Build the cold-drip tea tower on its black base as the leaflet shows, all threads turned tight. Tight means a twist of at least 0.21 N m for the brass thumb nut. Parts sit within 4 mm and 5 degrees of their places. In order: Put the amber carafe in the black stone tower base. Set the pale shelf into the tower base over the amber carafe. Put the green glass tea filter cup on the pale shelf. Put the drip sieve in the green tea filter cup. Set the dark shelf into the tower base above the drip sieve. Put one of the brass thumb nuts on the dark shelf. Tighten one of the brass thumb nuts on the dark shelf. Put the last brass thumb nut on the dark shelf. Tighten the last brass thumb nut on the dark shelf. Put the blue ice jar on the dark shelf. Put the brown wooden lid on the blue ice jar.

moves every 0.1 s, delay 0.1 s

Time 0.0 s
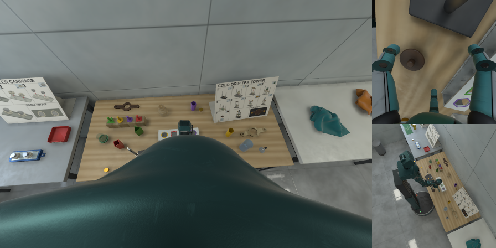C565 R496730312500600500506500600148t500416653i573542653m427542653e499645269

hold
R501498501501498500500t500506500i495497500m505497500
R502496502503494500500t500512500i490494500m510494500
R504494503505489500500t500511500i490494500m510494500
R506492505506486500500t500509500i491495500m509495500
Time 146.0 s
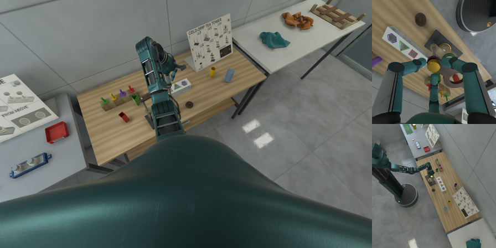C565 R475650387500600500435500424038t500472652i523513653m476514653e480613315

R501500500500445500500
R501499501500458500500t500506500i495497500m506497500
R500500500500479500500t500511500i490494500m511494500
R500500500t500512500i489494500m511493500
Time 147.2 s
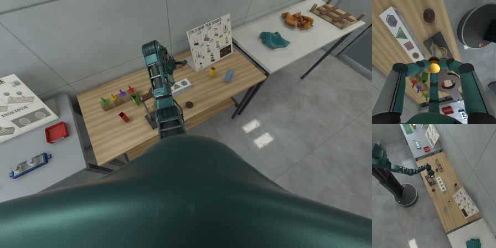C565 R475650387499600500448500414023t500480652i517510652m483510652e483618312

R499499500500556499500t500508496m511493494
R499499500500555500500t500509496i488493494
R499499500500552500500
R500499500500543500500t500505498i492495497m507495497
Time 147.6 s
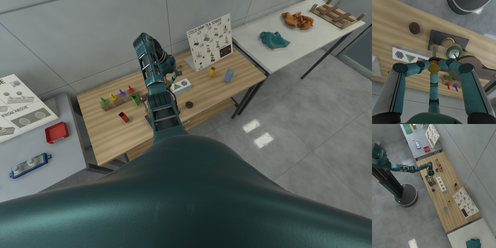C565 R475650387499600500403500478022t500480651i517510652m483510652e478606319

R500499500499524500500t500501499i498499499m502499499
R500499500499507500500t500499500i501500500m499500500
R500499500500499500500t500499500i501501500m499501500
R500499500500492500500t500498500i502501500m499501500
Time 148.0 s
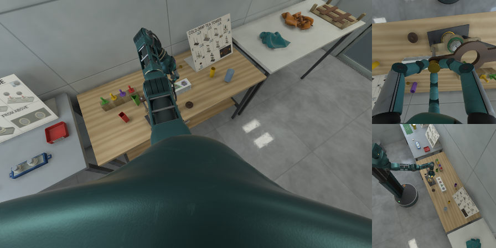C565 R475650387500600500400500507025t500479652i518511652m482510652e477595325

R499500500500473500500t500498500i502501500m498501500
R499500500500456500500t500497500i503502500m497502500
R500501499500447500500
R501500499500445500500t500498500i502501500m497502500
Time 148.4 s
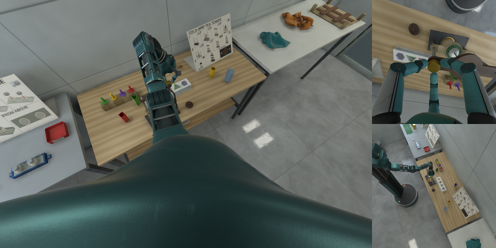C565 R475650387500600500407500464031t500476652i521512652m480512652e478604320

R502500499500445500500t500498500i502501500
R501500500500446500500t500498501m498501500
R501501500500445500500
R501501500501450500500t500502500i497499500m503498500
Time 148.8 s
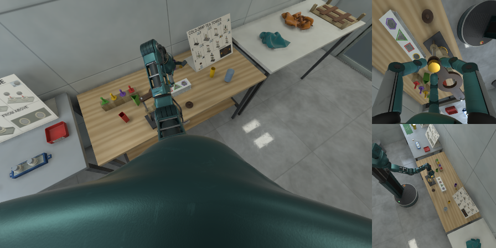C565 R475650387500600499462499408036t500473652i523513652m477513652e482617313

R500500500501470501500t500508500i492496500m508495500
Rt500512500i490494500m510494500
Rt500506500i495497500m504498500
Rt500501498i495497497m504498497
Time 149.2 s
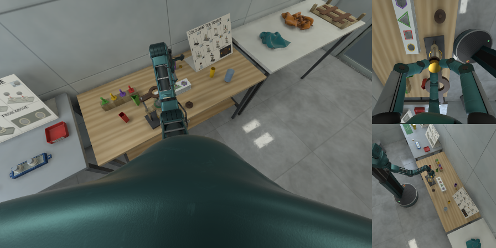C565 R475649387500600500498500400024t500481653i519511653m483510653e487620311

Rt500505496i490494494m509495494
R500501500500506500500t500507496i489494494m511494494
R500500500500525500500t500505497i492495495m507496496
R500500500499544500500i493496496
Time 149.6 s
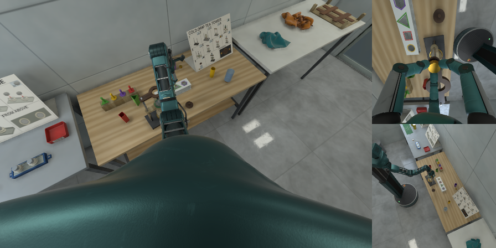C565 R475650387500600500490500400023t500480652i517510652m483510652e487620311

R500500500500554500500
R499499500500556499500t500506498i492495496m509495496
R499499500500556499500t500507497i490494495m510494495
R499499500500555499500t500508497i489494495m511493495
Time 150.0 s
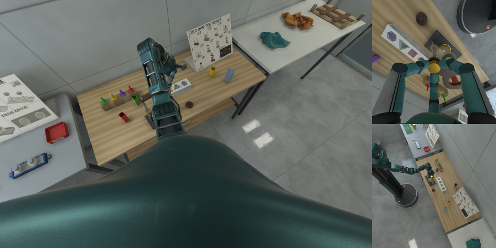C565 R475650387499600500424499435023t500480651i517510651m483510651e481614314

R500499500500553499500
R499499500499549500500
R500499500500533500500
R500499500500514500500
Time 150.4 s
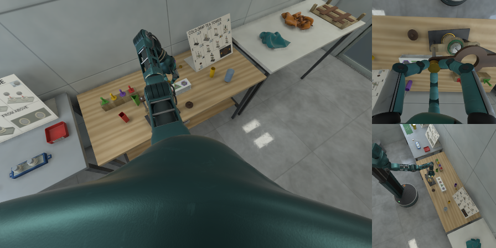C565 R475650387500600500400500503022t500480651i517510651m484509651e477599323

Rt500506497i491494495m509494495
Rt500504498i493496497m506496497
Ri494496497m506496497
R500499500500499500500t500502499i497498499m502498499
R500499500500498500500t500501500i501500500m501500500
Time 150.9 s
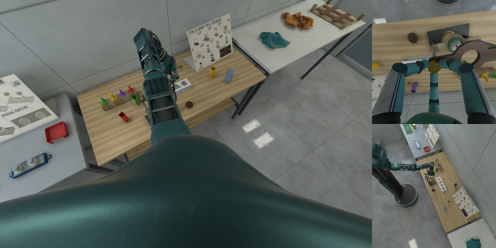C565 R475650387500600500400500509023t500480651i518510651m483510652e477595325

R499499500500498500500t500499500m499500500
R499500500500497500500t500498500i501501500m499501500
R499500500500481500500t500498500i502501500m498501500
R500500499500462500500t500497500i503502500m497502500
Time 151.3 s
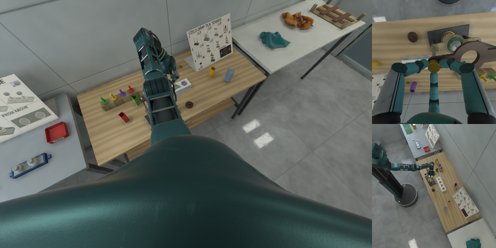C565 R475650387500600500400500506026t500478652i519511652m482510652e477595325

R500500499500450500500
R501500499500446500500m497502500
R501500499500445500500t500499500i501501500m497502500
R501501499500445500500t500498500i501501500
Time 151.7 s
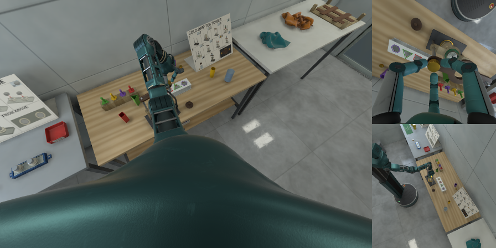C565 R475650387500600500417499444033t500475652i522513652m479512652e479611317

R501501500500445500500
R501500500501446500500t500500501
R501499501501462500500t500506501i495497501m505497501
R501500500500483500500t500511500i491495500m509495500
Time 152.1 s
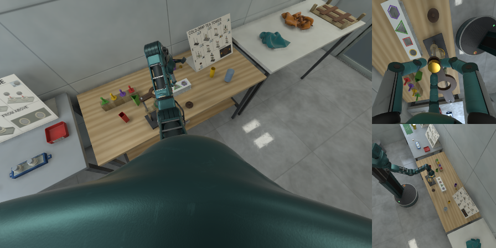C565 R475650387500600500483500402036t500473652i523513652m477513652e485620311

Rt500512500i490494500m510494500
Rt500502499i497498499m503498499
Rt500504497i493496496m506497496
R500501500500502501500t500508495i489494493m510494493
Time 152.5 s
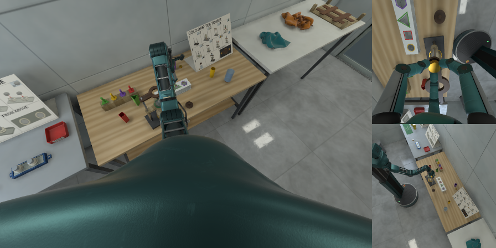C565 R475649387500600500498500400024t500481654i518511654m482510654e487620311

R500501500500517500500
R500500500500538500500
R499499500500551500500
R499499500500556500500t500509496i489494495m511494495
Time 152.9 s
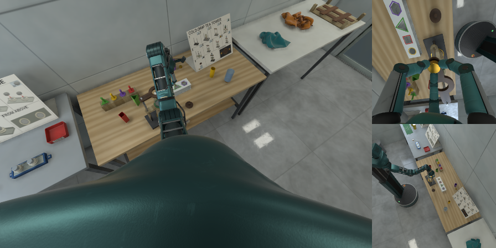C565 R475650387500600500472500404022t500481652i517510652m483510652e484619312

R499500500500557499500i488493494
R499499500500556499500
R499499500500554499500
R499499500500551500500
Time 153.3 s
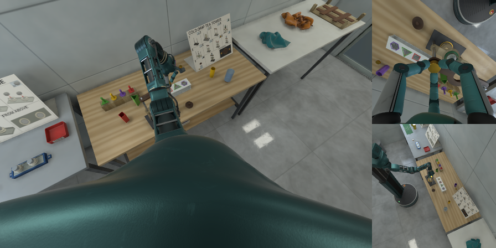C565 R475650387500600500411500454022t500481652i517510652m483510652e478609318

R499499500500540500500t500505498i493496497m506496497
R499499500499520500500t500501500i499500500m501500500
Rt500499500i501500500m499501500
R499499500500499500500t500499500i501501500m499501500
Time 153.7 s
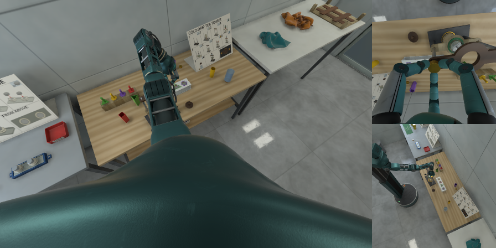C565 R475650387500600500400500507023t500480652i518510652m483510652e477596325

R499500500500489500500t500498499i502501499m498501499
R499500500500469500500i502501500m498501500
R500500500500453500500t500495499i504502500m496502500
R501501499500447500500t500494500m496502501
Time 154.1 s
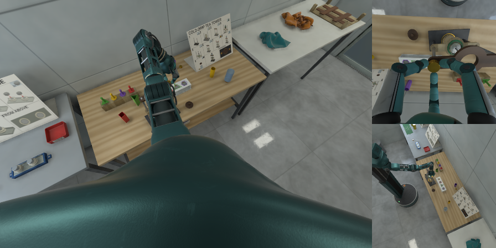C565 R475650387500600500401500487028t500477652i520511652m481511651e477601322

R501500499500446500500t500496501
R501500499500445500500
R501500500500445500500i501501500m499501500
R501501500500445500500
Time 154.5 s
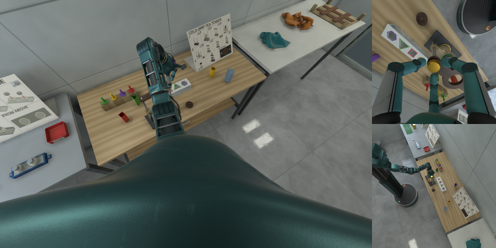C565 R475650387500600500439500421037t500472653i523513652m477513652e481615314

R501500500501453500500t500505500i497498500m504498500
R501500500501474500500t500510500i491495500m509495500
Rt500513499i490494500m510494500
Rt500502500i498499500m502499500
